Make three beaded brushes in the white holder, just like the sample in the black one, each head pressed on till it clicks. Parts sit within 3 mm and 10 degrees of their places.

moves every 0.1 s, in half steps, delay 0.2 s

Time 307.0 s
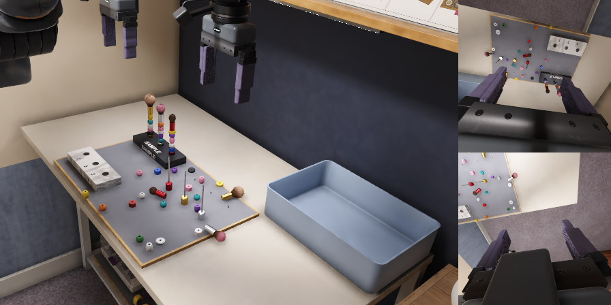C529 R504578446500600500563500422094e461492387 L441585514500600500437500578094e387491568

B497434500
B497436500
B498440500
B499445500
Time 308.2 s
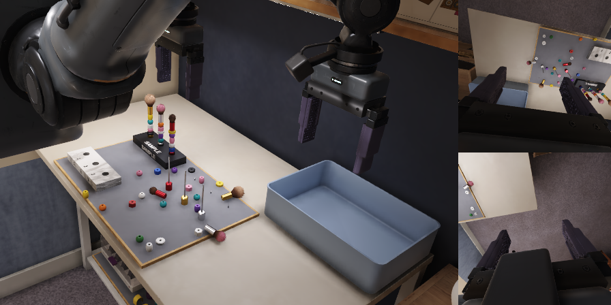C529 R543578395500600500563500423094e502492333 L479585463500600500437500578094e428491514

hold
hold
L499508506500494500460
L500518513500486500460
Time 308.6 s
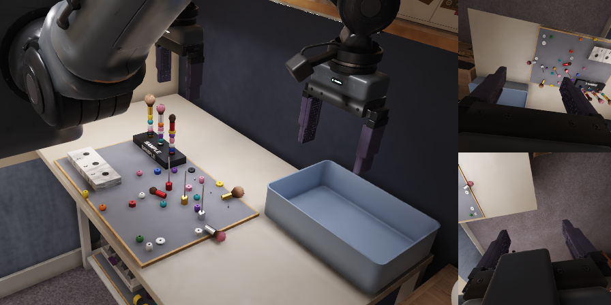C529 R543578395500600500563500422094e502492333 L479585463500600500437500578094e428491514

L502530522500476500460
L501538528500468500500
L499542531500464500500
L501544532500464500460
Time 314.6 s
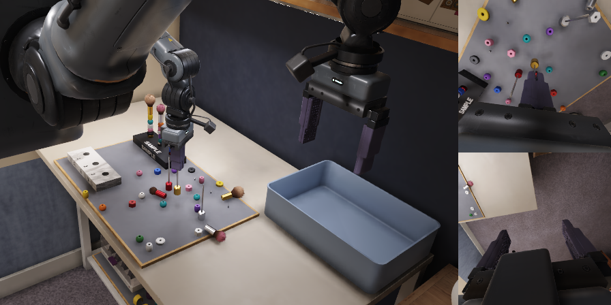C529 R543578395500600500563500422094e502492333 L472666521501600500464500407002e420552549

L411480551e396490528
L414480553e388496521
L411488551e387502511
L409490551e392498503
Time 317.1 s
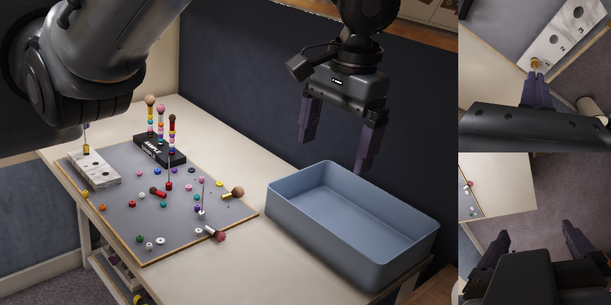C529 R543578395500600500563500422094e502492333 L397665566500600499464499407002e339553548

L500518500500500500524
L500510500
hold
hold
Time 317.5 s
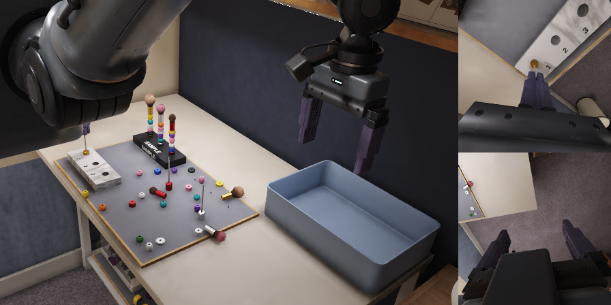C529 R543578395500600500563500422094e502492333 L397669566500600500464500407002e341554549

hold
hold
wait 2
L503484499
L509466496
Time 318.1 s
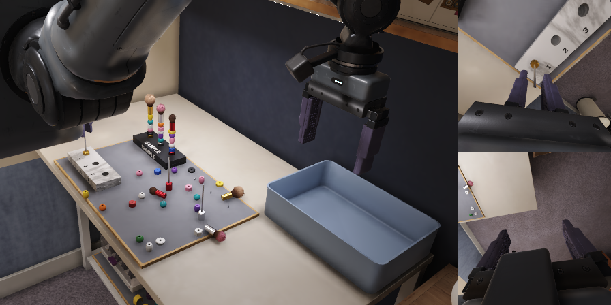C529 R543578395500600500563500422094e502492333 L397669566500600500464500407026e341554549

L534462484
L563468473
L584478464
L593488459
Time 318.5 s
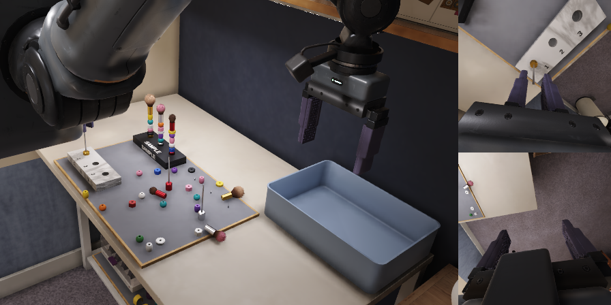C529 R543578395500600500563500422094e502492333 L400663565500600500464500407026e340553549

L594492458
L595492456
L595492456e595500522
L593494455e598496517
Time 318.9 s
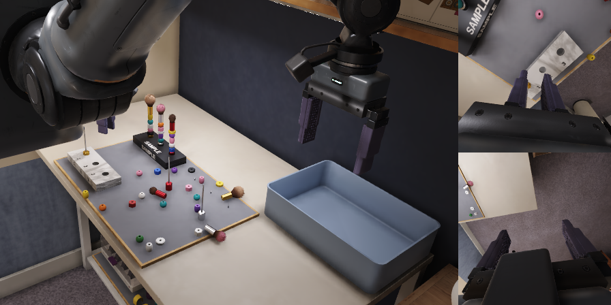C529 R543578395500600500563500422094e502492333 L419660556500600500464500407026e356553555

L593494455
L590494451
L587494445
L584496441
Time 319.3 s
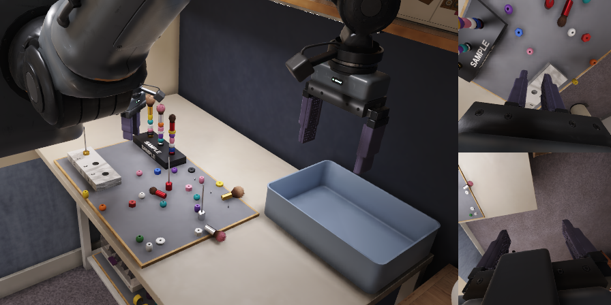C529 R543578395500600500563500422094e502491333 L440658546500600500464500407026e377553559

L584498438
L581498435e596506479
L576498432e594502474
L574500431
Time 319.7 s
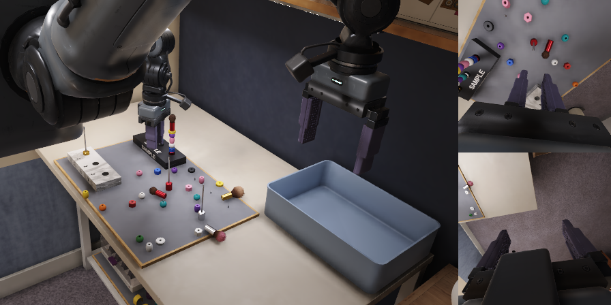C529 R543578395500600500563500422094e502492333 L459657533500600500464500407026e398555557

L575500429
L576500427
L575502429
L571508432503500499500
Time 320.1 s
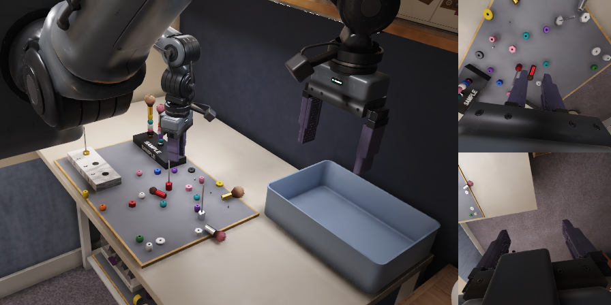C529 R543578395500600500563500422094e502492333 L476657517500600500464500407026e418557550

L557518445
L540526460
L519520481
L507510495
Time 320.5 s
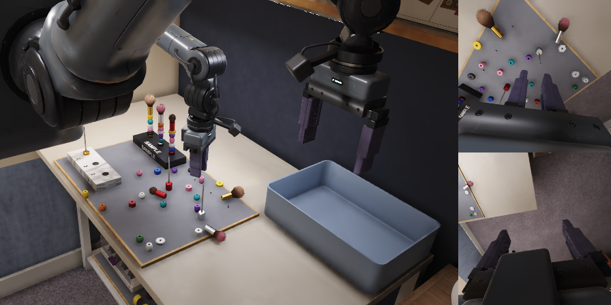C529 R543578395500600500563500422094e502492333 L491659502500600501464501407026e435560538

hold
hold
hold
L500514500498502499500
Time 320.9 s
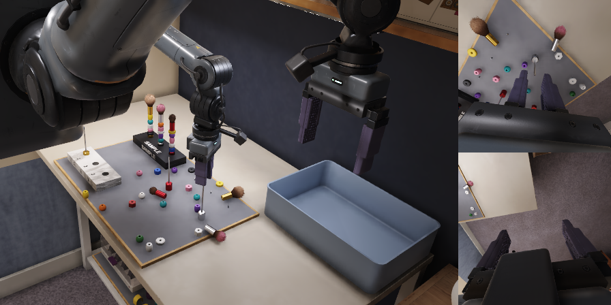C529 R543578395500600500563500422094e502492333 L494662500500600501464501407026e438562536

L500530500
L498542499
L500542500
L500530500499500502500
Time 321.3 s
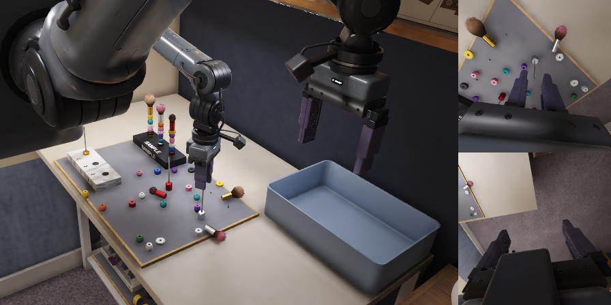C529 R543578395500600500563500422094e502492333 L494667500501600500464500407026e438564535

L500514500
hold
hold
L502500501500500500474
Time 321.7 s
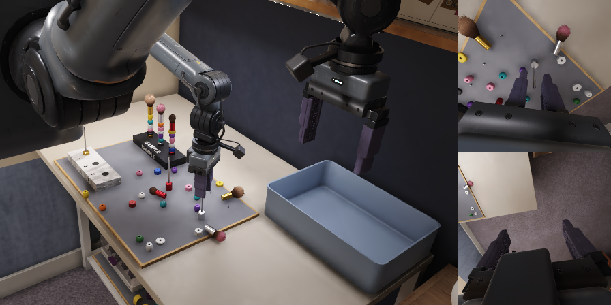C529 R543578395500600500563500422094e502492333 L494672500500600499463499407026e439568534

hold
L500500500
hold
hold
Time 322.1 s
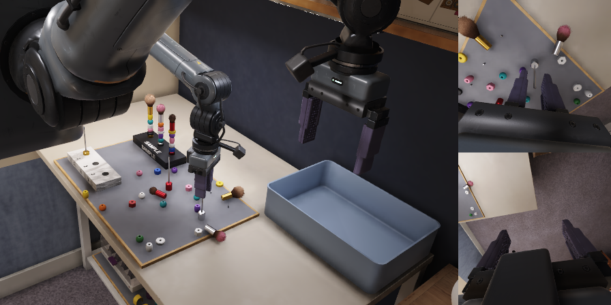C529 R543578395500600500563500422094e502492333 L494672500500600499463499407026e439568534

hold
hold
hold
L495484502
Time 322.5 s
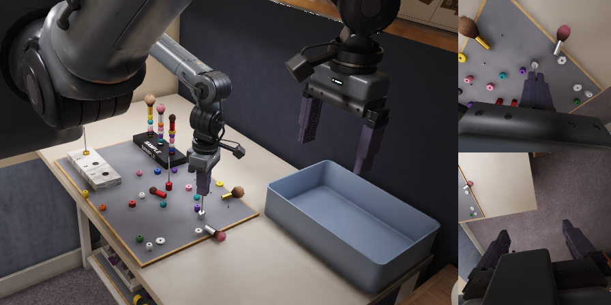C529 R543578395500600500563500422094e502492333 L494672500500600500463499407003e439568534

L483470507
L454466518
L424470527
L407474533500500500500
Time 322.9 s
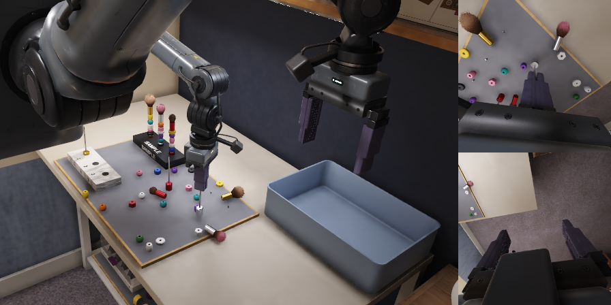C529 R543578395500600500563500422094e502492333 L491668501500600500463500407003e437566536

L403478536e418474555
L403480536
L400480537
L400482541
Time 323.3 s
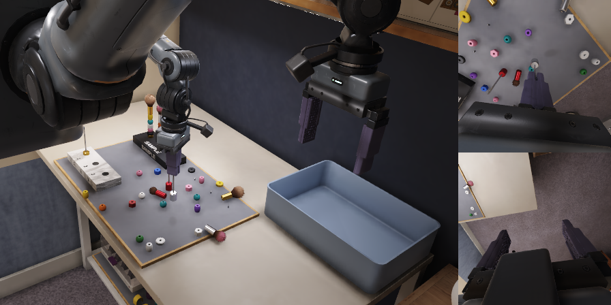C529 R543578395500600500563500422094e502492333 L468662510501600500464500407003e416560551

L403484548
L406488551
L409492555
L412494561e387480507
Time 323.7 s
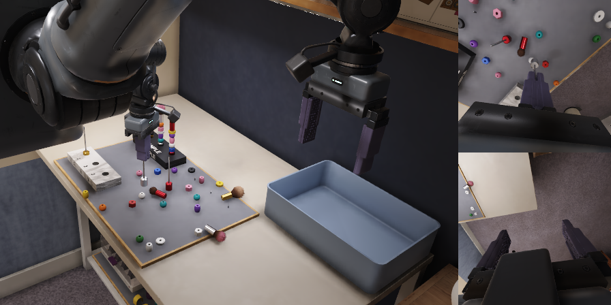C529 R543578395500600500563500422094e502492333 L449658519500600500464500407003e398557557

L414496567
L417498569
L418500571
L421500573
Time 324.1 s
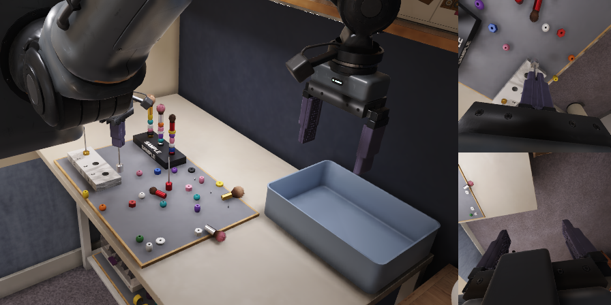C529 R543578395500600500563500422094e502492333 L427657534500600499463499407003e366553558

L422504572502498501500
L434510559
L451516544
L476512523
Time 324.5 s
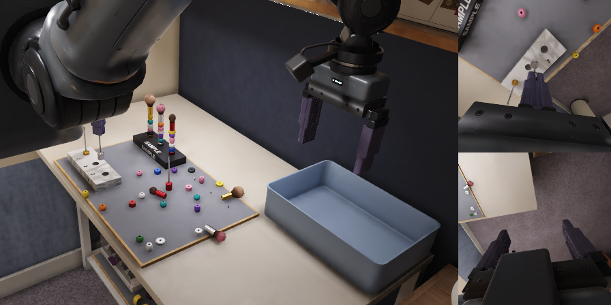C529 R543578395500600500563500422094e502492333 L412658548500600500464500407003e350553553

L493506508
hold
hold
hold
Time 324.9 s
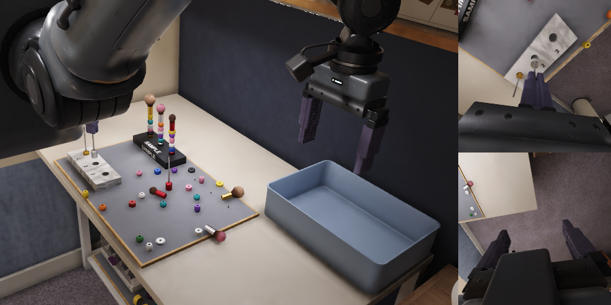C529 R543578395500600500563500422094e502492333 L407660553500600500464500407003e344553550

L501512498
L504524497
L504528497
L500524500
L500518500
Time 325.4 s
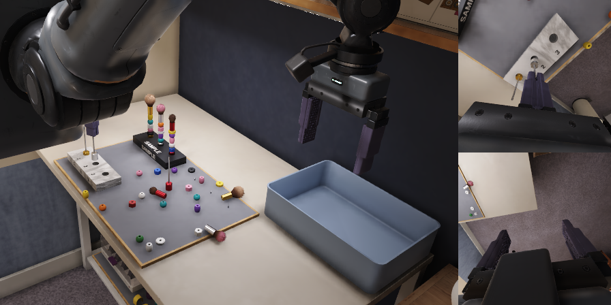C529 R543578395500600500563500422094e502492333 L408664552500600500464500407003e346554551

L502516501
L500516500
L498514499500500500524
L500508500
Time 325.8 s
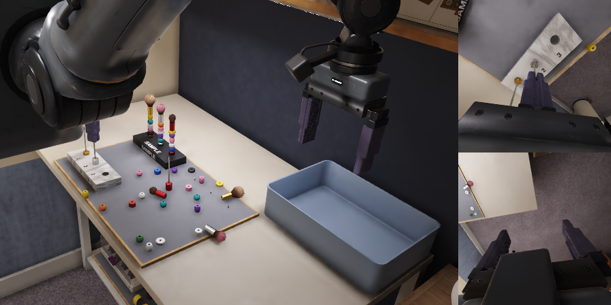C529 R543578395500600500563500422094e502492333 L408668552500600500464500407003e348556552

hold
hold
hold
hold
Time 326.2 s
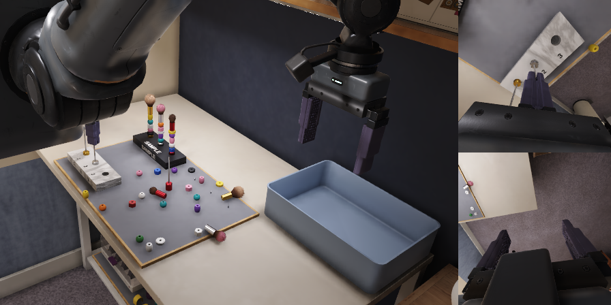C529 R543578395500600500563500422094e502492333 L408669552500600500464500407006e348556552

hold
hold
L503482499
L509466496
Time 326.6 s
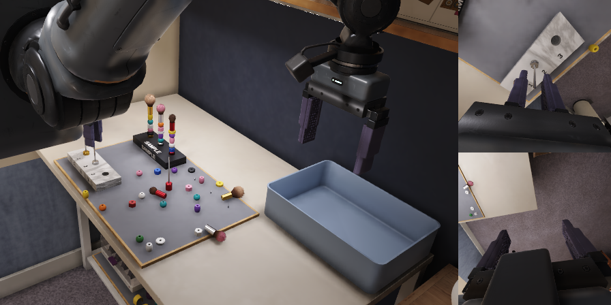C529 R543578395500600500563500422094e502492333 L408669552500600500464500407027e348556552

L538462489e524488511
L569470478e560490524
L590478472e584490530
L597486468e599496527
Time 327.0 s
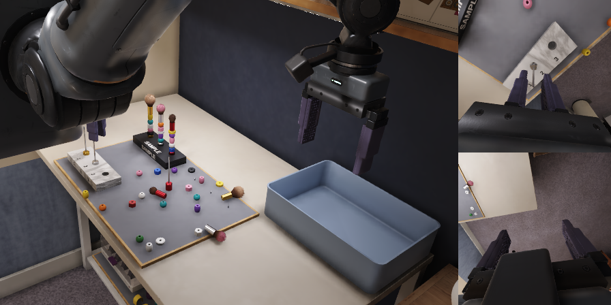C529 R543578395500600500563500422094e502492333 L413663551500600500464500407027e349554553

L600490470
L601492469498502499500
L600492468
L600492468
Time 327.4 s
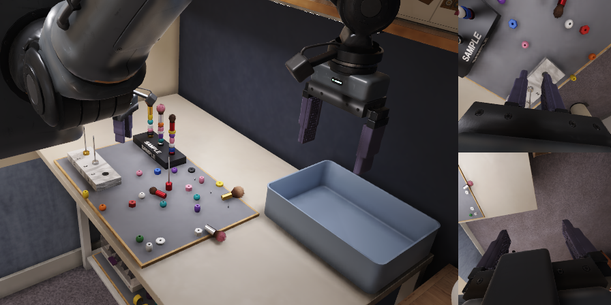C529 R543578395500600500563500422094e502492333 L435660544500600500464500407027e370553558

L600496468
L594502469
L577512476
L555522482e559512484
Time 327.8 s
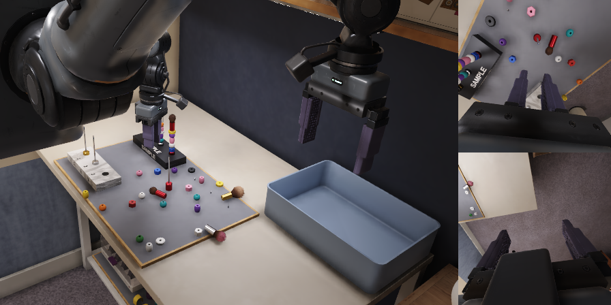C529 R543578395500600500563500422094e502492333 L457658536500600500463500407027e393555558

L528518490e533506490
L508508498
hold
hold
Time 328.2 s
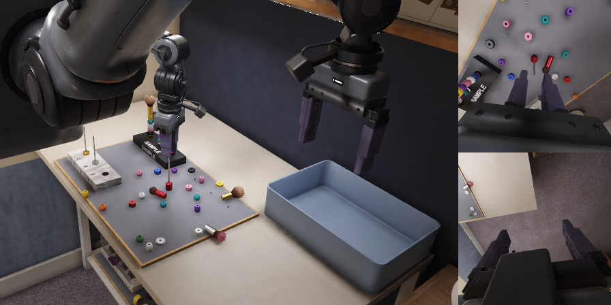C529 R543578395500600500563500423094e502492333 L467662533500600500463500407027e406557555

hold
L500516500
L500532500500498500500
L500542500
L500544500
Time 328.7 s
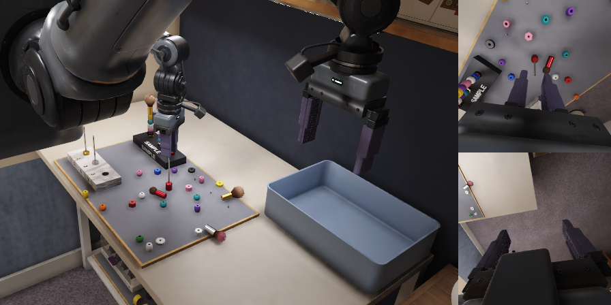C529 R543578395500600500563500422094e502492333 L467663533500600500463500407027e407558555

L500530500
L500514500
hold
hold
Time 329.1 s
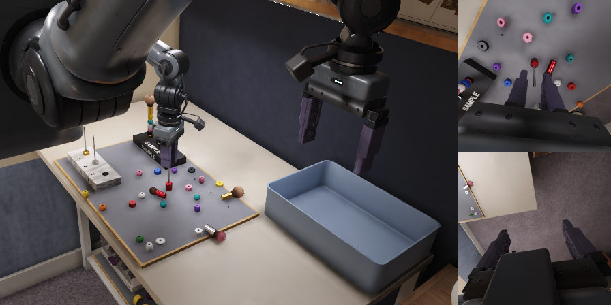C529 R543578395500600500563500422094e502492333 L467672533500600500464500407027e408563553

L500500500500500500474
L500500500
hold
hold
hold
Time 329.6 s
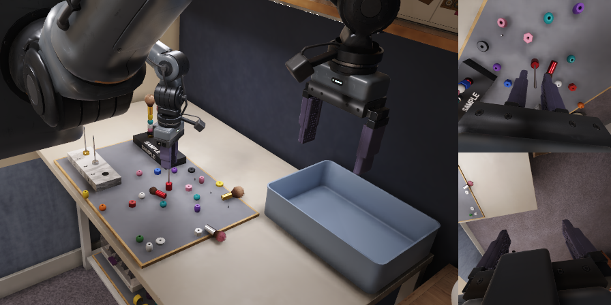C529 R543578395500600500563500422094e502492333 L467672533500600500464500407020e408563553

hold
hold
hold
L496486500
L486472501
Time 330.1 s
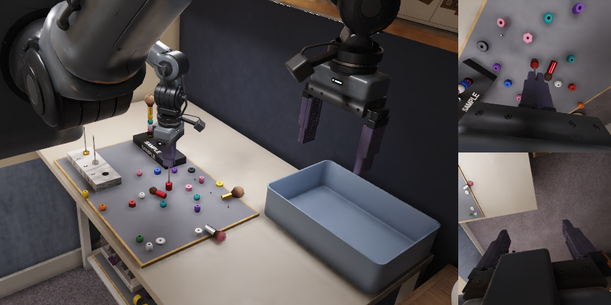C529 R543578395500600500563500422094e502492333 L467672533500600500464500407003e408563553

L459468508
L429470509
L410474510
L405476512
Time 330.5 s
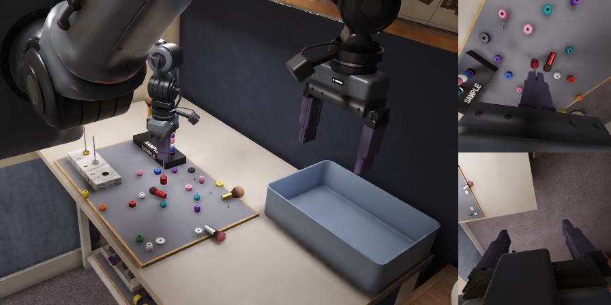C529 R543578395500600500563500422094e502492333 L458666534500600500464500407003e399559557

L401480510
L401482510e401478503
L401482510
L405484512502502501500
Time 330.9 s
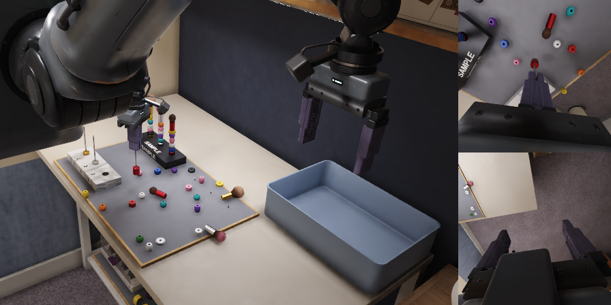C529 R543578395500600500563500422094e502492333 L437661537501600500464500407003e377555559

L420496509
L444504506500500500500
L471506503
L490504501
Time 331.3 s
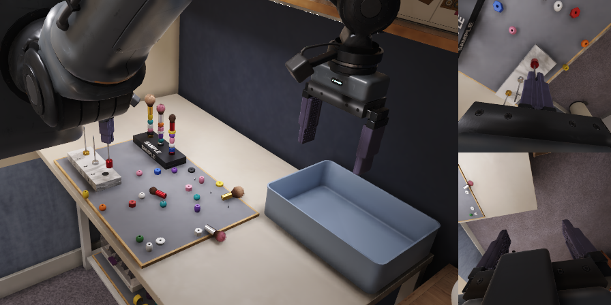C529 R543578395500600500563500422094e502492333 L420660539501600500464501407003e357554556

hold
L502502501
hold
hold
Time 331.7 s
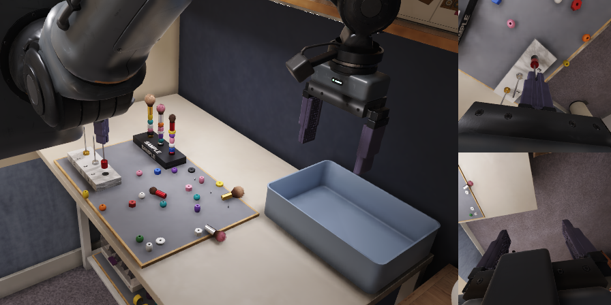C529 R543578395500600500563500422094e502492333 L418660539500600500464500407003e356554555

L502516501
L502532501
L501532498
L500524500
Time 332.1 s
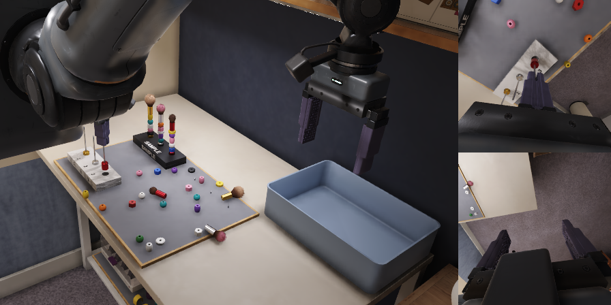C529 R543578395500600500563500422094e502492333 L419663539500600500464500407003e357554556

L500520500
L500518500500500500523
L500510500
hold
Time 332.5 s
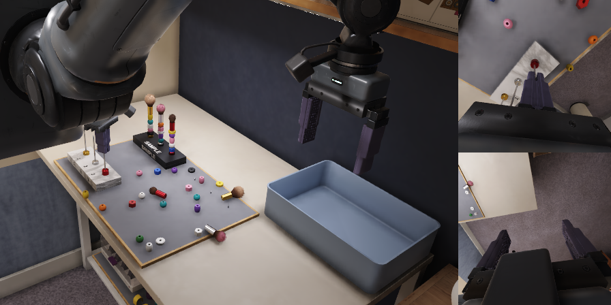C529 R543578395500600500563500422094e502492333 L419668539500600500464500407003e359557556

L502500501
hold
L500500500
hold
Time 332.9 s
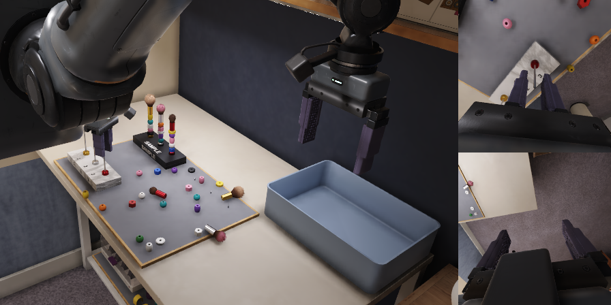C529 R543578395500600500563500422094e502492333 L419669539500600500464500407026e360557556

hold
L503480499
L509462496500500500512
L532464488
L557478479e563492514
L583498490e592496516
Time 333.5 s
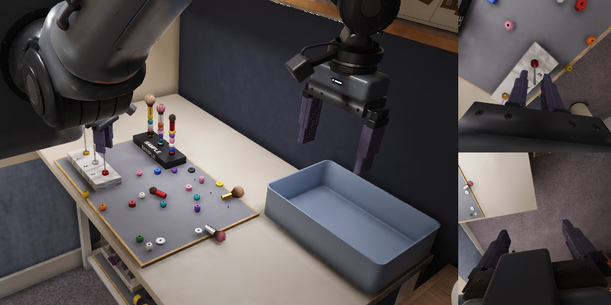C529 R543578395500600500563500422094e502492333 L420665539501600500464500407026e359556556

L595516510
L597524528
L593528539
L589530546
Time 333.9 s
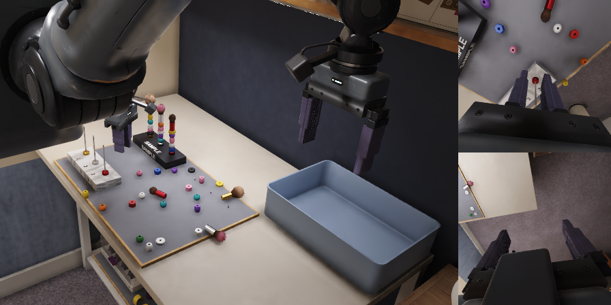C529 R543578395500600500563500422094e502492333 L439665538500600500464500407026e382557559

L588530548500500500500
L587530550
L589530551
L587534550
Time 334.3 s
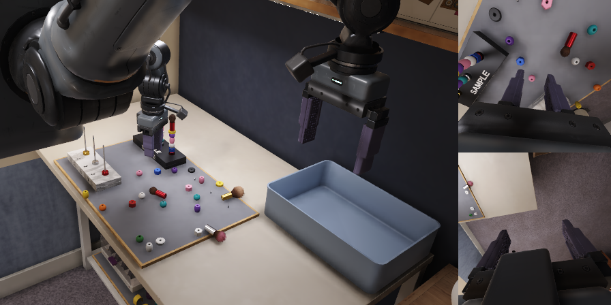C529 R543578395500600500563500422094e502492333 L456671547500600500464500407038e396560557

L583538548
L565542540
L544542528
L521528516
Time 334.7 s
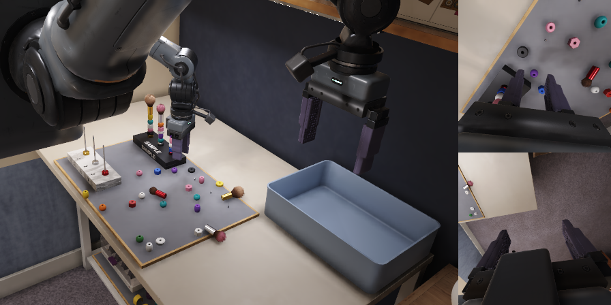C529 R543578395500600500563500422094e502492333 L476678557500600499464499407038e416567550

L506512506
hold
L500502500
hold
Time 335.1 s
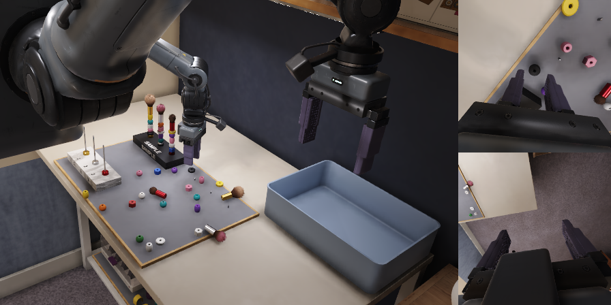C529 R543578395500600500563500423094e502492333 L482684561500600500464500407038e424572544

hold
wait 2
L499500502
hold
hold
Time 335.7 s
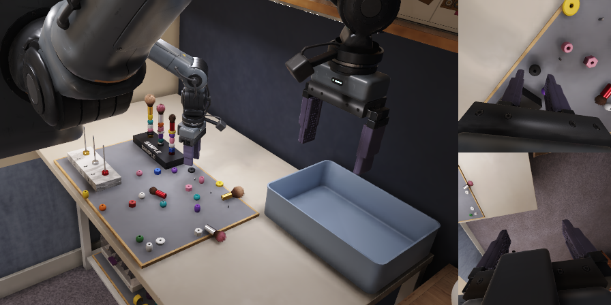C529 R543578395500600500563500422094e502492333 L482685561500600500464500407038e424572544

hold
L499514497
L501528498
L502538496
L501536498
